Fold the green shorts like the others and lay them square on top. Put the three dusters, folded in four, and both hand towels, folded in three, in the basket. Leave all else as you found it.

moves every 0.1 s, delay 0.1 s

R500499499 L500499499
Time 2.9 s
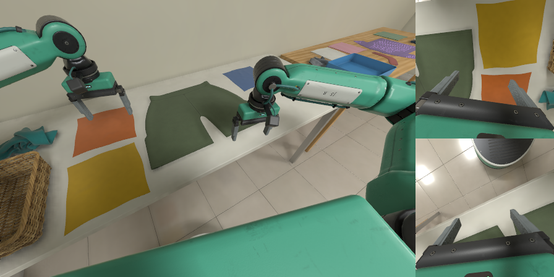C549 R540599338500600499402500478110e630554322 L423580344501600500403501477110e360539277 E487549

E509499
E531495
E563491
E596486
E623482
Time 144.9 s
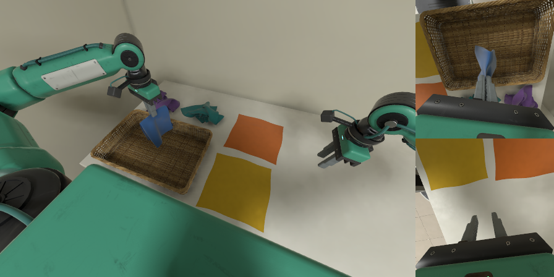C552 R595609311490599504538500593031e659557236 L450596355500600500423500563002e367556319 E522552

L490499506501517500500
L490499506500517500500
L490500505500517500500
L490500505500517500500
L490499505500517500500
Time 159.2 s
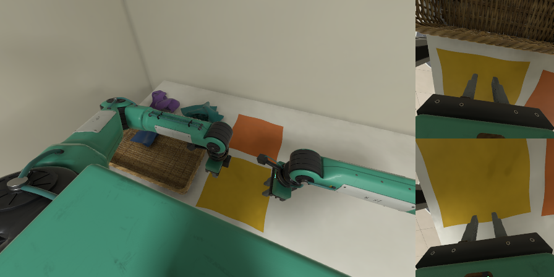C552 R557644299484599506537500593031e648578255 L511641318503600498537501593032e423592349 E522552

R499505499 L500508499
hold
R500499499
hold
hold
hold
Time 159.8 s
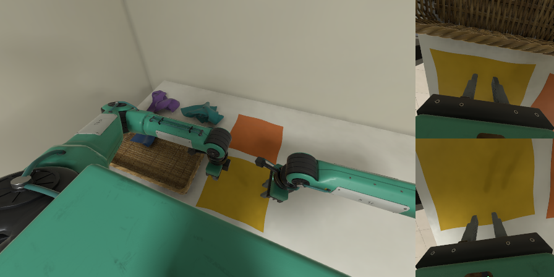C552 R557647299484599506537500593031e648580255 L511645318503600498537500593032e422594347 E522552

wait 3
R500503499 L499503499
R500508498 L499508498
R499512498 L499512498
R499513498 L499513498
R499513498 L499513499
R500512499 L500511499
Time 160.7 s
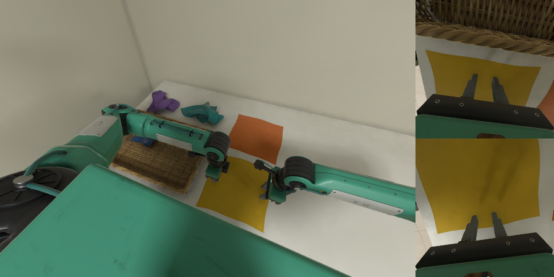C552 R556652298484599506537500593031e647583255 L511650317503600498537500593032e422596346 E522552

R499509499 L500509499
R499506499 L500506499
hold
hold
R500503499
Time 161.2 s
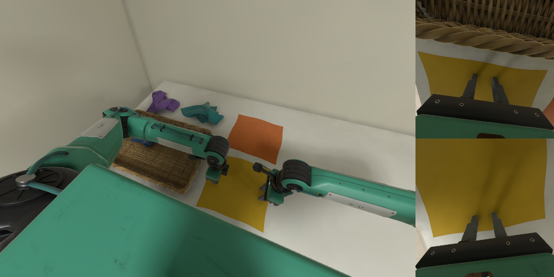C552 R557655298484599506537500593031e647585255 L511655318503600499537500593032e422598346 E522552

R500502499500500500492 L499501499500500500490
L499501499500500500490
hold
R500502500501500500503 L500501500499500500504
R500502500501500500495 L500501500500500500496
L499501499500500500500
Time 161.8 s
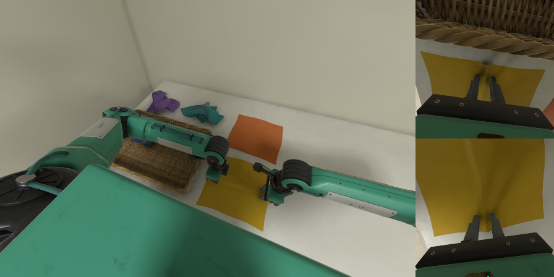C552 R557655299484599506537500593026e647585254 L511654318503600498537500593025e422598346 E522552

hold
hold
R500502500500500500492 L500501499500500500492
hold
R500502500500500500503 L499501499500500500503
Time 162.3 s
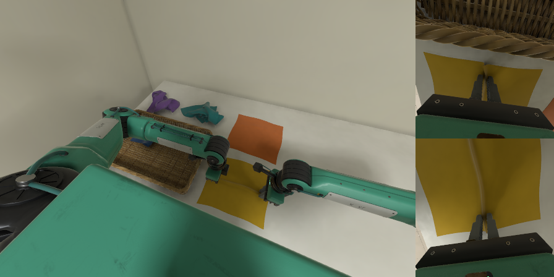C552 R556655298484598506537500593010e647585254 L511654318503600499537500593010e422598346 E522552

hold
hold
R500502499500501500493 L500501499499500500494
R500502499500501500493 L500501499499500500494
L499501499500500500495
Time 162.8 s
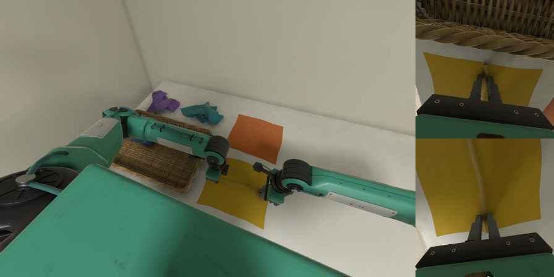C552 R556655298484598506537500593005e647585254 L511654318503600498537500593009e422598346 E522552

L499501499
hold
hold
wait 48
R500494499 L499493499
R500486499 L499484499e502491505
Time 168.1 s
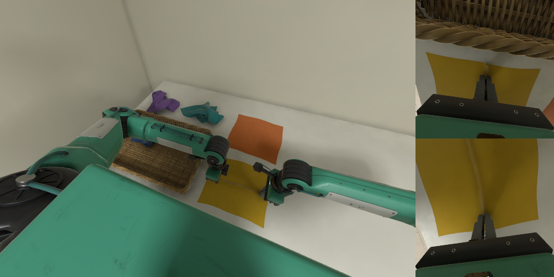C552 R557655298484598506537500593003e647585254 L511654317503600499537500593002e422598345 E522552

R499478499501500500495 L500476499e503487507
R499473498 L500471499
R500471497 L500470498
R500472497e503483503 L500471497
R501473496 L501472497
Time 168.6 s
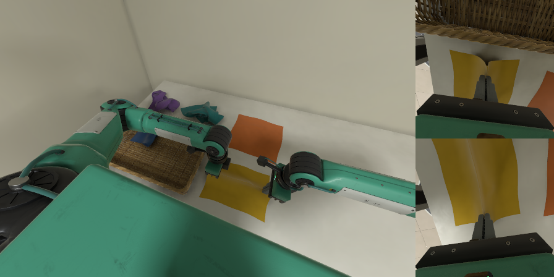C552 R557642298484598507538500593002e649579254 L511640317504600499537500593002e423592348 E522552

R502473495499499499500 L502473495
R504473491 L504473491
R506474487499500499500 L505474488500500499500
R507476486499500498500 L506477486499500498500
R506480486499500498500 L506480486
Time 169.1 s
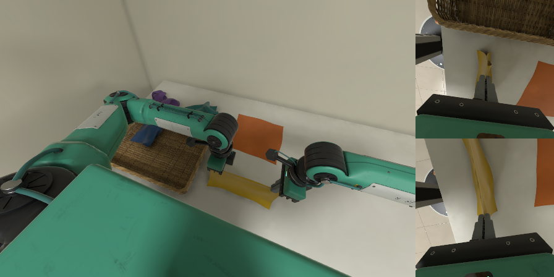C552 R559627293485599506537500593002e651570253 L514625313505600498537500593002e428586352 E522552

R505484488 L504484489
R504489491500500499500 L503489491500500499500
R502494495 L502494495
R500498498
hold
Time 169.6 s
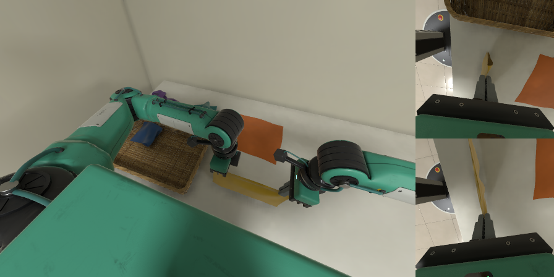C552 R561621289487599506537500593002e653566250 L516619308507600498537500593002e434584354 E522552

hold
hold
hold
hold
hold
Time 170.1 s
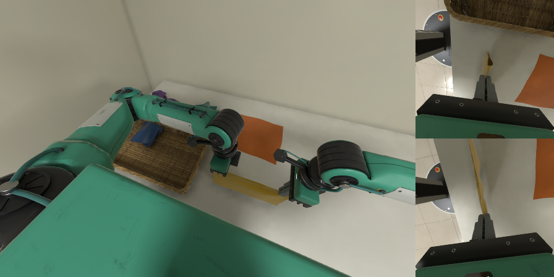C552 R561621289487599506537500593002e653566250 L516619308507600498537500593002e434584353 E522552

hold
hold
hold
hold
hold
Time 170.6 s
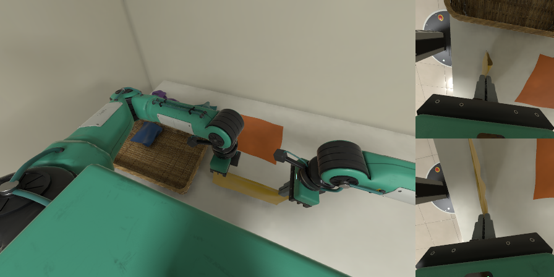C552 R561621289487599506537500593002e653566250 L516619308507600497537500593002e434584353 E522552

hold
hold
hold
hold
hold
R501504503498500500500 L501504503498500501500
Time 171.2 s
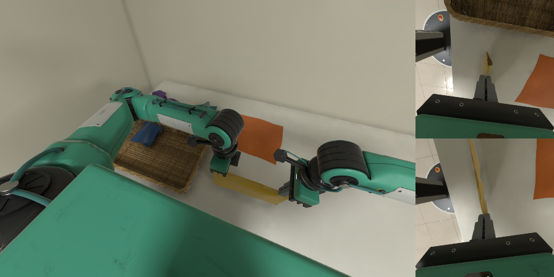C552 R561621289487599506537500593002e653566250 L516619308507600497537500593002e434584353 E522552

R503509507496500501500 L503509507496500502500
R504514511494500502500 L504514512495500502500
R505516514494499503500 L505516515494500502500
R506516516494499503500e497505504 L506516516493500503500
R506515517493500503500 L506515517493500503500
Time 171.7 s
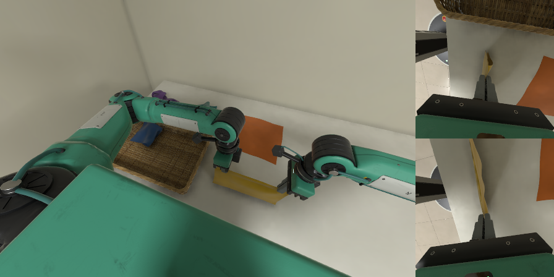C552 R563627294484599497536508593002e653569250 L518625313503599490537508592002e432587352 E522552

R506514517493500503500 L507515517493500502500
R507514517493499502500 L507515517493500502500
R507514518493499502500 L507514518494500503500
R506514518493500503500 L507514518493501503500
R507514518493500503500 L507514517493501503500
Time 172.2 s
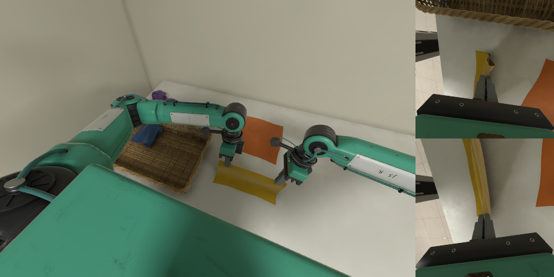C552 R567635304479596483534523591002e650572255 L522634323498597476536523590002e433590351 E522552

R507514517493499503500 L507515517493500503500
R506514517493499503500 L507515517493500503500
R506514517493500503500 L507515517493500503500
R506515517492500503500 L506515517493500503500
R506515517492499503500 L506515517492500503500
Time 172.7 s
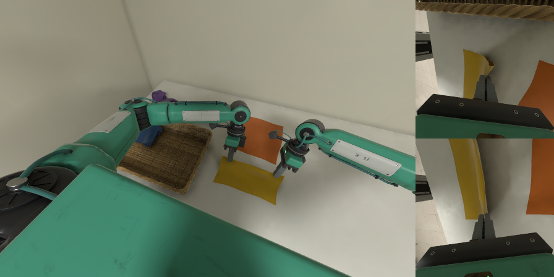C552 R571645315473591468532540586002e644579263 L526643334491591460535540585002e440595350 E522552

R506513516493499503500 L506513515493500503500e517502500
R505512513494500503500 L505512513494500502500
R504509510495500502500 L504509510495500502500
R503506507496499501500 L503506507496500501500
R501502503 L501503504
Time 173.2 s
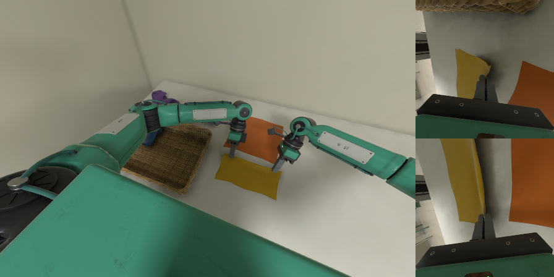C552 R574651322468585457528551581002e639582268 L529650341487585449533552579002e446596349 E522552

R499500500
hold
hold
R501498501500500500519 L500498501500500501519
R502496505500500500524 L502496504500500501524
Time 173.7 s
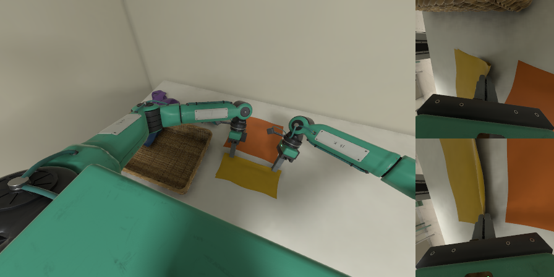C552 R574652323468584456528553580002e638583269 L529651342487584448533553578002e447596349 E522552

R504492511 L505492511
R506489515 L506489515501501499500
R506487510501500499500 L504487511
R505485501503500499503 L501487503502503498504
R506483496506501498500e511487491 L501486498504505497500
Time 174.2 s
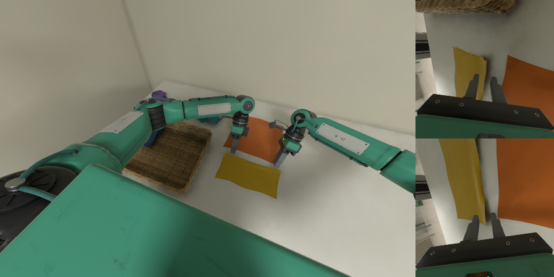C552 R577648328469584456528552580026e636581272 L532646348487585448534553578026e450593350 E522552

R509481493508501497500 L501484497506507495500
R513480491509501496500 L501484497507509494500
R516479491511501495503 L501484496508511493503
R517480490512501495500 L502485496508512492500
R516480490511501495500 L502486496508512492500
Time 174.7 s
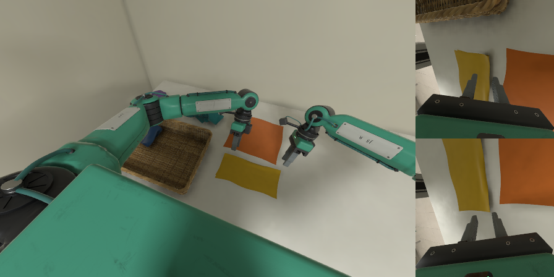C552 R583638325474592471532537587032e645573262 L532639347488591461550540577033e448589352 E522552

R513484491509501496500 L500488496507510493500
R509488493507500497500 L500491496505507495500
R504493496504500499500 L500495498503504498500
hold
hold
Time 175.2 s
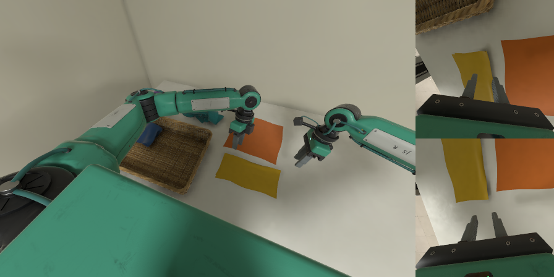C552 R590631322479597486535521591032e652568252 L533633346493596473565525571033e445586353 E522552

hold
hold
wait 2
L498500499
R499499499
L499499499
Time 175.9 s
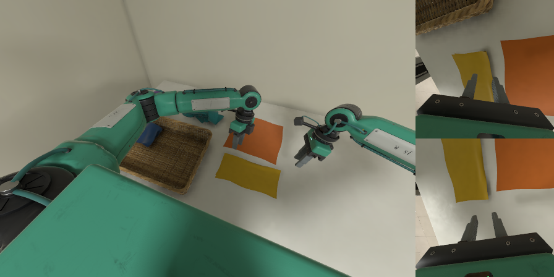C552 R590631322479597486535521591032e652568252 L533633345492596473565525571033e445586353 E522552

hold
hold
R503497498501500499500 L501499496501504498503
R507494497502500499500 L503499492502508497504e503497501
R510491495503500499500 L504500489502512497500
R512490495504500498500 L505500487503515496500
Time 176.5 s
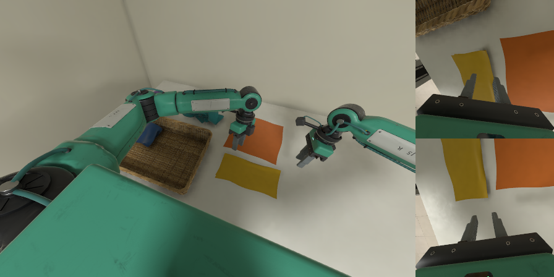C552 R591630321480597487535519592032e653567250 L534633344493597475570523568037e446586353 E522552

R513489495504500498500 L506500486503516496500
R513490496503500499500 L506500487503516496503
R513491496503501499500 L506501488503515496500
R512491496503501498500 L505502488503515496500
R511491496503500498500 L505502487502516496500
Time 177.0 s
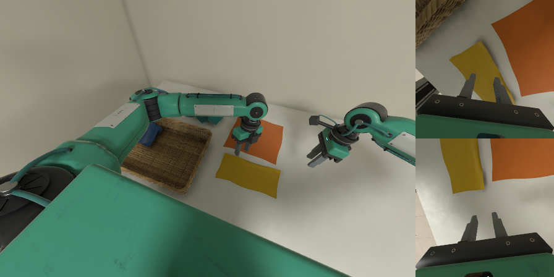C552 R599625319482598494536512592032e656564242 L538634337494598482588514545040e449586353 E522552

R510491496503500499500 L505502488502516496504
R510491497503500499500 L505502488503515497500
R510492497502500499500 L505502488503515497500
R510493497502500499500 L505503488503516497500
R509493497502500499500 L504503489503516497500
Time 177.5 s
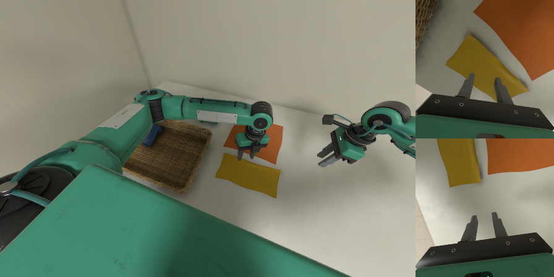C552 R605620317484599499537507593032e658562236 L541636331496599489598506517044e453586353 E522552

R509493497502500499500 L504503490503516497500
R509494497502500499500e502493493 L504505490503516498503
R508494498502501499500e502494493 L504508489503516498500
R508494498502501499500 L505510490503515498500
R506495499 L503512491502514498500
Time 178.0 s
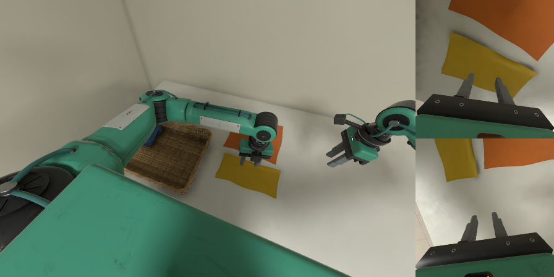C552 R611618316486599503537502593032e659560231 L544639325498600496599502486047e457587353 E522552

R505496499501500499500 L503512492502513498500
R503497499 L502510494502510499500
R502498499 L501506496502507499500
R501498499501500500500 L500503497
L499501498500501500500
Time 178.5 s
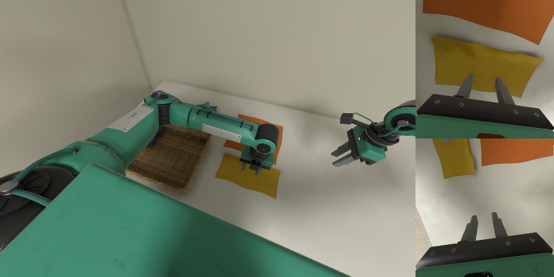C552 R614616316487599505537500593032e660559229 L546645322500600500594500466047e459588352 E522552

hold
hold
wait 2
L499499501
hold
hold
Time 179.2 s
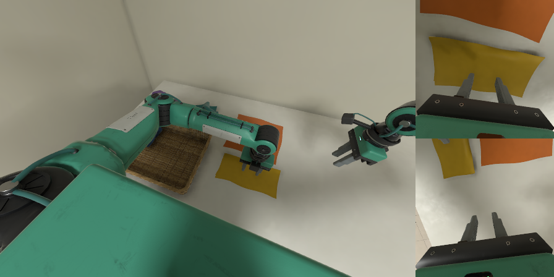C552 R614616316487599506537500593032e660559228 L546645322499600500594501465047e459588352 E522552

hold
L498503500
L498507500
L498511500
L499513500
L499513500
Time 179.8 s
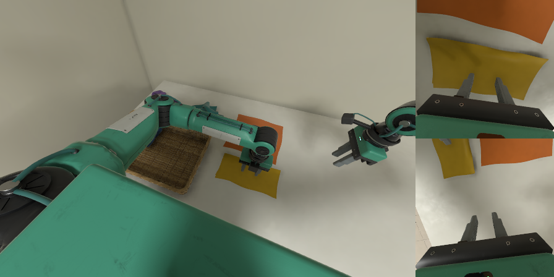C552 R614616316487599505537500593032e660559228 L546648322499600500594501465047e459590351 E522552

L499512499
L498509499
L498505500
L499502500
L499502500500500500497
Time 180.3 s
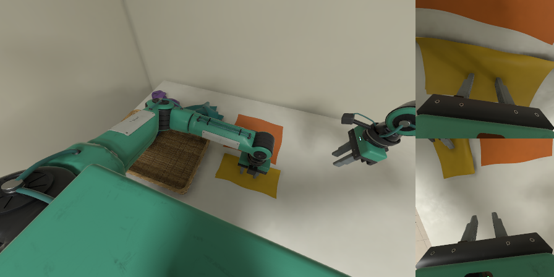C552 R614616316487599506537500593032e660559228 L546654322500600500594500465047e459593350 E522552

L499502500500500500496
hold
L498502499500500500503
hold
hold
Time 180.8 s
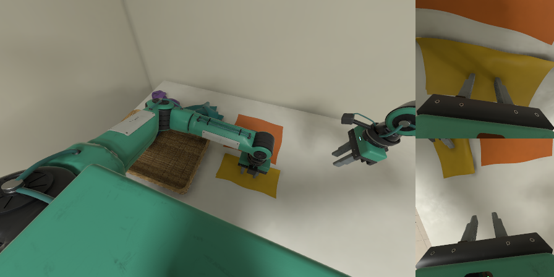C552 R614616316487599506537500593032e660560228 L546654322500600500594500465046e459593350 E522552

L498502500500500500490
L499502500500500500490
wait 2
R499499500 L498502499500500500490
L498502499500500500490
L499502499500500500490
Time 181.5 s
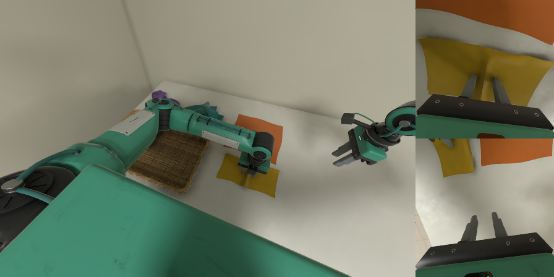C552 R614616316487599506537500593032e660560228 L546654322500600500594500465036e459593350 E522552

hold
hold
hold
L498502500500500500492
hold
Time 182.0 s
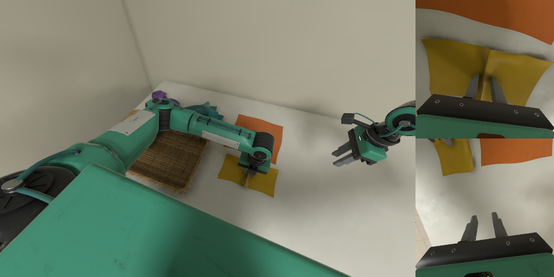C552 R614616316487599506537500593032e660560228 L546654322500600500594500465026e459593350 E522552

hold
hold
L498502499500500500491
L498502499500500500491
L499502499500500500503
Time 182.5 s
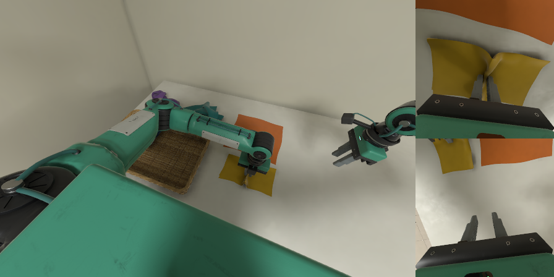C552 R614616316487599506537500593032e660560228 L546654322500600500594500465010e458593350 E522552

L499502499500500500495
L498502499500500500494
L498502499500500500495
hold
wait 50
L498494500
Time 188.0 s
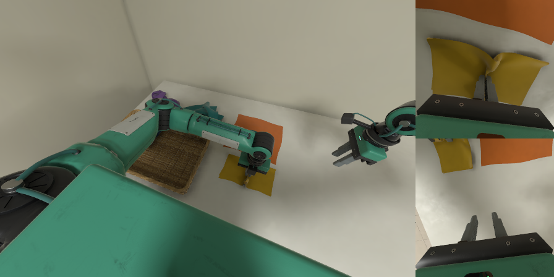C552 R614616316487599506537500593032e660560228 L546654322500600500594500465003e458593350 E522552

L498484500
L499475499
L499470499
L498468499e503482506
L498469499
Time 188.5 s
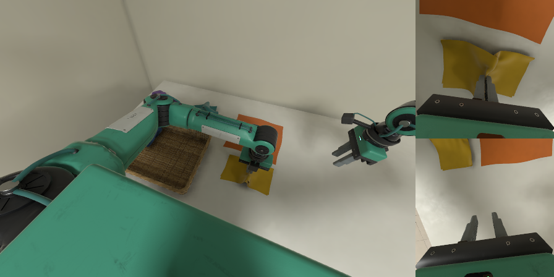C552 R614616316487599505537500593032e660559228 L546645322500600500594500465003e459588352 E522552

L498470499
L498470499
L496471499
L495471499
L492472500
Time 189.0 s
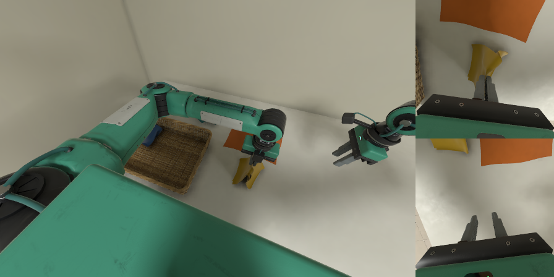C552 R614616316487599506537500593032e660559228 L545628322500600500594500465003e459579355 E522552

L489472500
L485473501500500501500
L483473501
L481473501
L480474502e481477505
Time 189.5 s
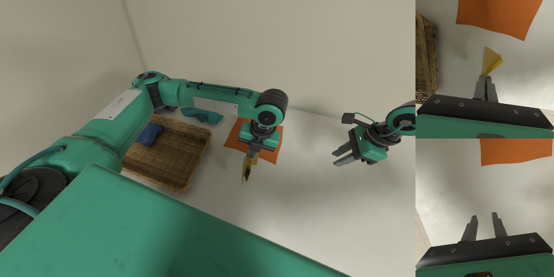C552 R614616316487599505537500593032e660559228 L539613322500600500593500464003e455571357 E522552

L480477502e482471504
L481480501e482476503
L484484501
L489488501
L494494500
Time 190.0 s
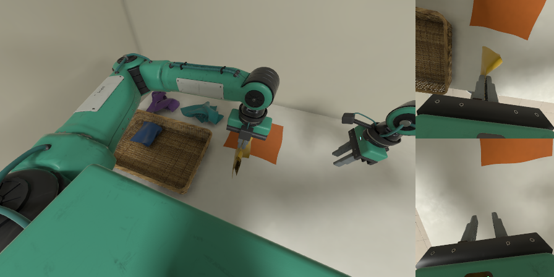C552 R614616316487599505537500593032e660559228 L530601323500600500593500464003e446559358 E522552

L497498499
hold
hold
hold
hold
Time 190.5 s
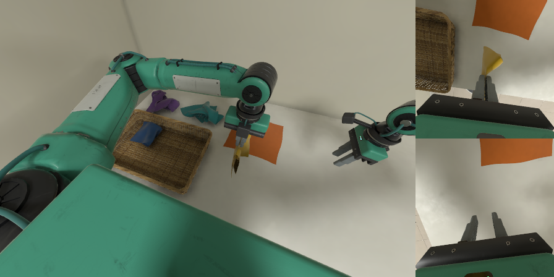C552 R614616316487599506537500593032e660559228 L528599323500600500593500464003e444559358 E522552

hold
hold
hold
hold
hold
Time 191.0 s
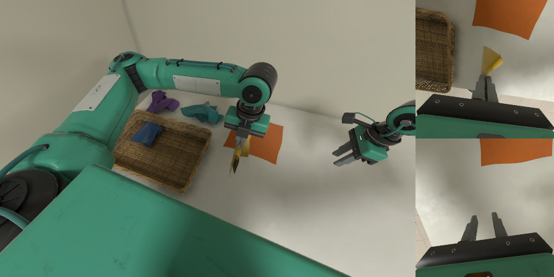C552 R614616316487599505537500593032e660559228 L528599323500600500593500464003e445559358 E522552

hold
hold
hold
hold
hold
